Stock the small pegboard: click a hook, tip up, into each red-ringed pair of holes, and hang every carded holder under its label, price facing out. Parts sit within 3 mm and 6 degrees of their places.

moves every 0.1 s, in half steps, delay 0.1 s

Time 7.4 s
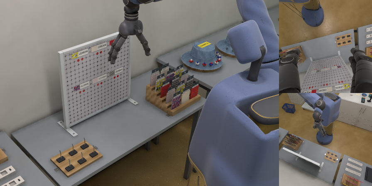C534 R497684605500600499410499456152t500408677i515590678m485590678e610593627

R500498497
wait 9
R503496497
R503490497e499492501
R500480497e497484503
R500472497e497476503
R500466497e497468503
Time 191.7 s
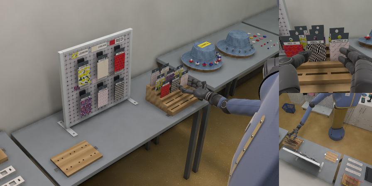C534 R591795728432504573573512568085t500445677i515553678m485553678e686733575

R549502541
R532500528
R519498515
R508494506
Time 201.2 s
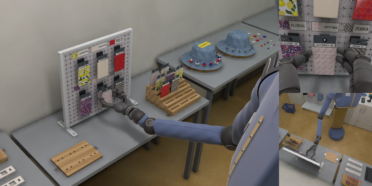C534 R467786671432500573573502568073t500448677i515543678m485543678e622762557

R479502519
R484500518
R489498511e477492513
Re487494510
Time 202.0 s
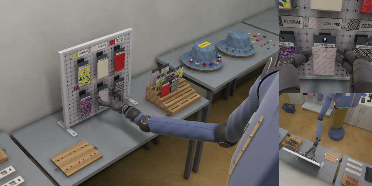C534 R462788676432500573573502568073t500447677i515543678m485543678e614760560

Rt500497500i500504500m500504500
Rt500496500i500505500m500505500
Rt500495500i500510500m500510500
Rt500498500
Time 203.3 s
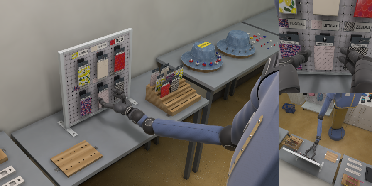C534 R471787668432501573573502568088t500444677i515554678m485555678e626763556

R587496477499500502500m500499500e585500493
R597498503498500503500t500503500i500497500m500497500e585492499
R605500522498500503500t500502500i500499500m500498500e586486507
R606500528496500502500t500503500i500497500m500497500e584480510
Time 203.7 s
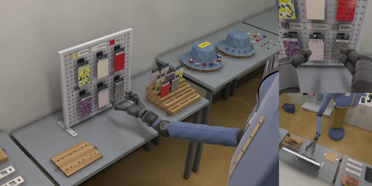C534 R489787667432502574574504568086t500445677i515553678m485553678e641762555

R606502528496500502500t500501500i500501500m500500501e581478508
R607498529498500503500t500500499i500501500e579476506
R607500529498500503500t500499500i500501500m500501500e577474505
R604500529496500502500e573472504
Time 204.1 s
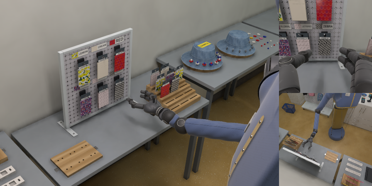C534 R515788675432503573573507568085t500446676i515553678m485553678e665756557

R606502530496502502500e570470505
R604500534496502502500e565468505
R601502537498500503500e557468505
R600504544499500502500e549470509
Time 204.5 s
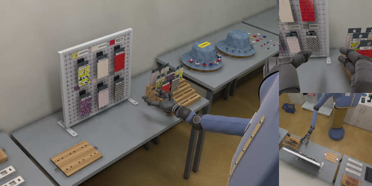C534 R538789683432505573573511567085t500445677i515553678m485553678e681748558

R594506552499500502500e538472513
R588508562e525474520
R581510569e511476524
R579512571e505478527
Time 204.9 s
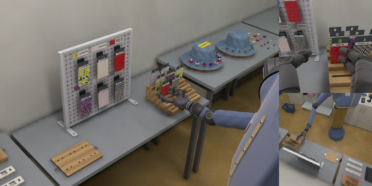C534 R555791695432504573573512568085t500445677i515553678m485553678e687744560

R579510571
R578508569
R572508564
R557506553e488486528
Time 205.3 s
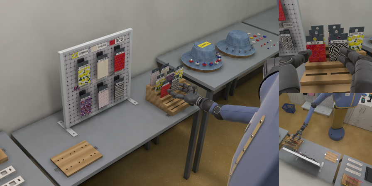C534 R573795711432504573573512568085t500445677i515553678m485553678e688739566

R546504542
R533502526
R519500515
R508496506
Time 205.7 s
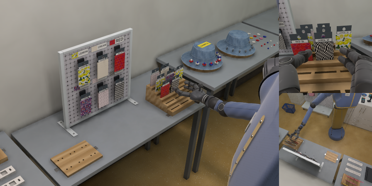C534 R582796720432504573573512567085t500445677i515553678m485553678e687736570

hold
R502496497
hold
hold
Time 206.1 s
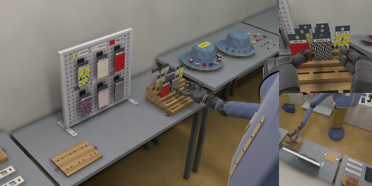C534 R582796720432505573573512567085t500445677i515553678m485553678e687736570

hold
R493496505
R486496512
R478496518498502499500
R475496521
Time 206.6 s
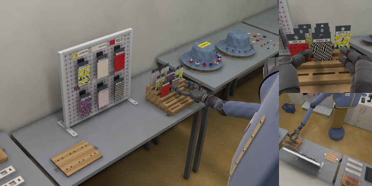C534 R580797722432505573573512567085t500445677i515553678m485553678e684737572

R482496516
R490494510
R496490505
R498486503
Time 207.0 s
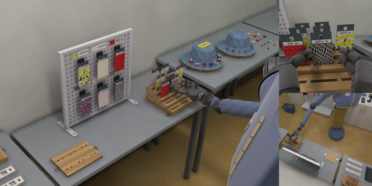C534 R576796726433505574574512566085t500445677i515553678m485553678e680737574

R498486503
R496486505t500501500
R494486508
R491488508
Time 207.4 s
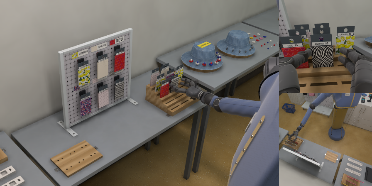C534 R576795727432506573573512567087t500444677i515553678m485553678e680736575

Rt500503500
Rt500501500
hold
R502494497
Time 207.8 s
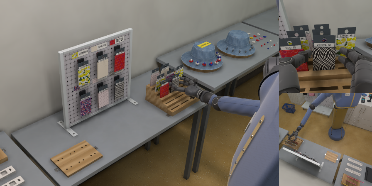C534 R574794728433506574574512566085t500446677i515553678m485553678e679736576

hold
hold
Rt500504500i500496500m500496500
Rt500505500i500495500m500495500
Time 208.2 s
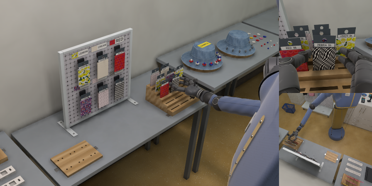C534 R575794728433506574574512566084t500446677i515553678m485553678e679736576

Rt500505500m500495500
Rt500499500i500495500m500495500
Ri500495500m500495500
Ri500495500m500495500
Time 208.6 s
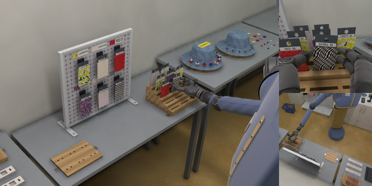C534 R575794728433506574574512566076t500448677i515547678m485547678e679736576

Ri500495500m500495500
Ri500495500m500495500
Ri500495500m500501500
Rt500502500i500499500m500499500
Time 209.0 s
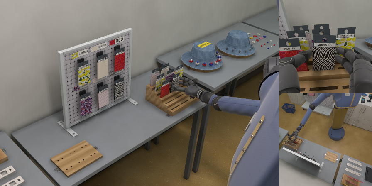C534 R575794728433506574574512566074t500447677i515543678m485543678e679736576

Rt500505500i500498500m500498500
Rm500497500
Rt500505500
Ri500497499m500496499
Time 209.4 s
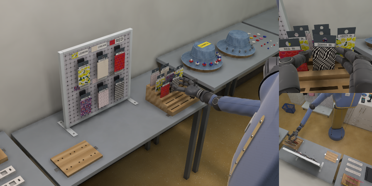C534 R575794728433506574574512566073t500448677i515543678m485544678e679736576

hold
hold
hold
hold
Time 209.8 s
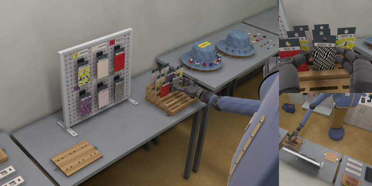C534 R575794728433506574574512566073t500448677i515543678m485543678e679736576

R500482497e500490510
R500466497
R501440498
R501422498
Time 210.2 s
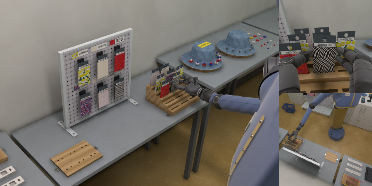C534 R574787728433506574574512566073t500448677i515543678m485543678e683733577

R495412503
R488416508e514466524
R477432510
R466450501
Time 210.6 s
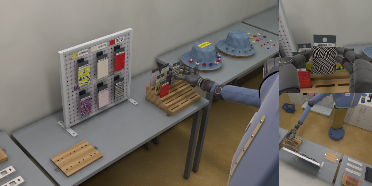C534 R572772730433506574574512566073t500448677i515543678m485543678e688727579

R450470473
R435486443e487518490
R426494426e486526486
R423494424e480530484
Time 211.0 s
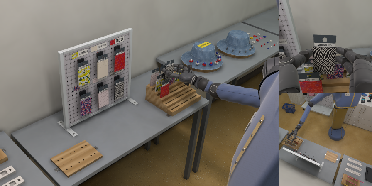C534 R558767720433506574574512566073t500448677i515543678m485543678e687729578

R423498424e476534481
R423496424e474534482
R421496422e471534482
R422498425e467534484
